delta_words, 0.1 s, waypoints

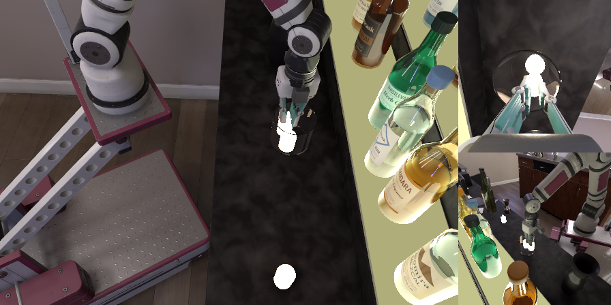R 154 689 564, -1 100 0, -99 -1 -10, 13. Camera 777, 1 83 55, 100 -1 0

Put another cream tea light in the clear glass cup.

R down 11 cw 1 close 3
